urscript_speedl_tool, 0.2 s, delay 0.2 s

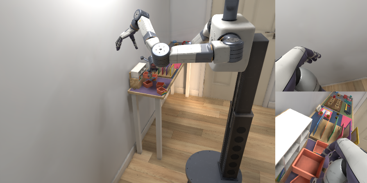R 50 907 1756, -28 95 12, 40 0 91, 33, tips 15 13 124, 15 77 125, 6 45 62, -10 42 56, -22 42 51. L -100 497 1351, 0 100 0, 99 0 -14, 96, tips 15 12 123, 21 -106 124, 4 -106 125, -13 -107 122, -28 -104 102. Camera 1020, -4 53 85, 100 7 0

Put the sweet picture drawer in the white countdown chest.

speedl(in_tool([0.023, -0.007, 0.008, -0.02, -0.05, -0.05]), a=5) # right
rq_move(207) # right
set_thumb([0.000, 0.000, 0.000]) # right
set_index([0.000, 0.000, 0.000]) # right
set_middle([0.000, 0.000, 0.000]) # right
set_ring([0.000, 0.000, 0.000]) # right
set_little([0.000, 0.000, 0.000]) # right
speedl(in_tool([0.000, 0.000, 0.000, 0.00, 0.00, 0.00]), a=5) # left
rq_move(0) # left
set_thumb([0.000, 0.000, 0.000]) # left
set_index([0.000, 0.000, 0.000]) # left
set_middle([0.000, 0.000, 0.000]) # left
set_ring([0.000, 0.000, 0.000]) # left
set_little([0.000, 0.000, 0.000]) # left
